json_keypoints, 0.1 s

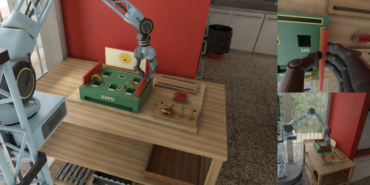R 686 -305 149, -4 -13 -99, -7 -99 13, 4, tips 0 -15 176, 30 13 177, 0 12 178, -30 11 178. Camera -403 -508 777, 81 18 -56, 24 -97 4
{"arm": {"points": [691.0, -290.1, 267.5, 687.0, -293.4, 147.1, 685.3, -317.0, 150.1], "thumb": [0.0, -15.2, 175.6], "index": [30.3, 12.8, 177.4], "middle": [0.0, 12.0, 177.8], "ring": [-30.3, 11.4, 178.0]}}

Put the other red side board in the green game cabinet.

{"arm": {"points": [688.5, -289.6, 263.0, 685.7, -295.0, 142.7, 684.3, -314.8, 145.3], "thumb": [0.0, 6.9, 164.6], "index": [30.3, 1.9, 173.1], "middle": [0.0, -0.9, 172.1], "ring": [-30.3, -2.3, 172.1]}}
